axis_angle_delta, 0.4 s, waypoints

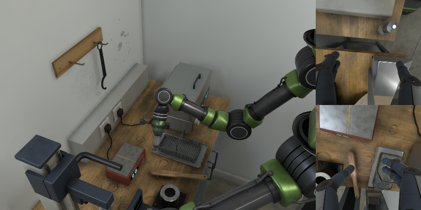R 604 -62 173, 11 -6 -99, 29 -95 9, 64, tips 0 -41 145, 12 40 147, -12 40 147. L 529 683 204, 0 0 -100, -100 0 0, 126, tips 0 75 145, 12 -74 147, -12 -74 147. Camera 249 742 1166, 30 -69 -66, -92 -40 0

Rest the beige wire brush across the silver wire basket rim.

right position: -12.0 4.8 -7.9; rotation: 0.46 0.89 -0.03 7.1; gripper: 6.5; thumb: 0.0 0.1 0.1; index: 0.0 0.0 0.0; middle: 0.0 0.0 0.0
left position: 0.0 0.0 0.0; rotation: 0.67 -0.74 -0.06 0.1
